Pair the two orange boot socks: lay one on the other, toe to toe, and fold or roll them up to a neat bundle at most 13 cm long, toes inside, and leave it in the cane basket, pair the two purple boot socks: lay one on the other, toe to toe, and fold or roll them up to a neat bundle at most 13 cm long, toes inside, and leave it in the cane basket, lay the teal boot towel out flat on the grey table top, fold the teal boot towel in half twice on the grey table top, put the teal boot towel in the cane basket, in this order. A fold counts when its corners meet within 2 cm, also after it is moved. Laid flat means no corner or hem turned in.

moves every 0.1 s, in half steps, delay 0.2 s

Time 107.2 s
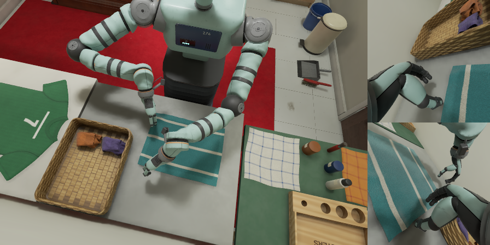C565 R477703348502600493512493401046t513510604i517569605m503569605e404660402 L487703295500600500576500565046t512490604i518432605m504432605e563673352

R495506460500528500500 L557504490500466500500
R495506460500530500500 L559506490500464500500
R493504461502530500500 L558506492500464500500
R493504461502528501500 L558506492502464500500
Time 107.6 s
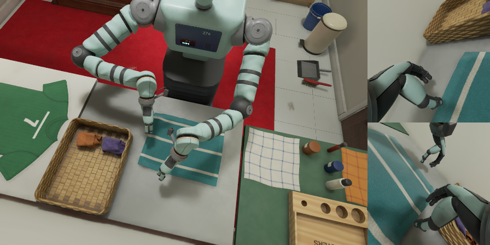C565 R476704339501600494490495401046t513510604i517569605m503569605e409663396 L499704293500600500556501583046t512490604i518432605m504432605e572678352

R493504463500528502500 L557506490502464500500
R493506463500528500500 L557506490500464498500
R493506461500528500500 L558504492500464498500
R493504461500530500500 L558506492500464500500
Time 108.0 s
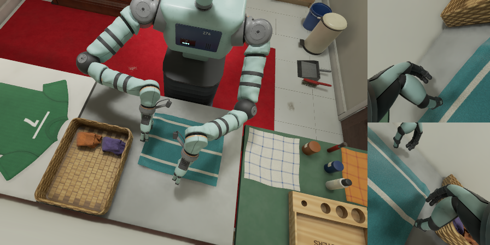C565 R474705330500600496469496405046t513510604i517569605m503569605e415664390 L512705290500600500531500595046t512490604i518432605m504432605e578681354

R493504463502530500500 L557506490500464500500
R493504463502528500500 L555506491500464500500
R493506461500528500500 L556506493500464498500
R493504461500528500500 L558506492500464498500
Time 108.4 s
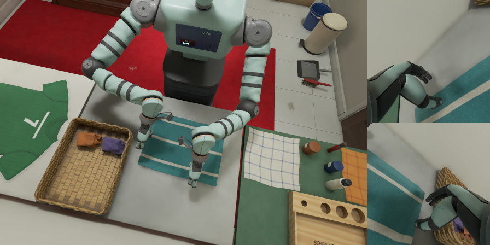C565 R472705321500600498448498415046t513510604i517569605m503569605e422664384 L524706288499600500503500600046t512490604i518432605m504432605e581685356

R493504463500528500500 L558504492500464500500e511504504
R493504461500528500500 L558504492500464500500
R493506461502530500500 L557504490500464500500
R493504463502528500500 L553506491500466498500
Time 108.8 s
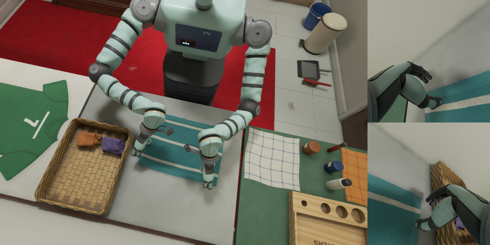C565 R470707311500600499429500430046t513510604i517569605m503569605e429664378 L539706285499600500472500596046t512490604i518432605m504432605e584687358

R495502470500522502500 L544506494500472498500
R495502479498516500500 L532504496500480498500
R496502491498508500500 L516502500500490500500
hold
